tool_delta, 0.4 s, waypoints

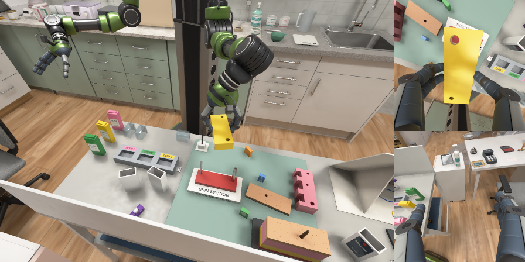R -636 404 778, -21 58 -79, -97 0 26, 126, tips 0 -75 146, 12 74 147, -12 74 147. L 79 424 450, 4 100 -9, -100 4 -3, 51, tips 0 34 145, 12 -34 147, -12 -34 146. Base. Camera 660, 0 70 71, 100 0 0

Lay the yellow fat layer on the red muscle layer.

R500500500i500500500m500500500 L520498542503487391485t500484496i500512498m500513497 B500500500
